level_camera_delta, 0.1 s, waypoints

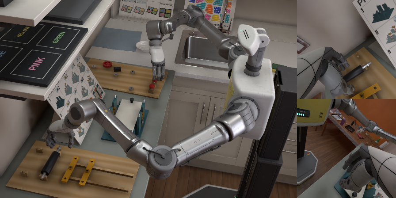R 112 1022 1561, 1 100 1, 13 1 -99, 28, tips 15 28 134, 24 73 135, 7 73 135, -11 73 131. L -291 1084 1117, 2 100 1, 98 -2 -21, 52, tips 13 -17 134, 25 -84 136, 7 -85 135, -11 -85 132. Base. Camera 1235, 4 60 80, 100 -6 0

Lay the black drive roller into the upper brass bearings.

R492495530499535501501t500500500m500500500 L457532497499498503501t500500500i500500500r500500500 B499500500
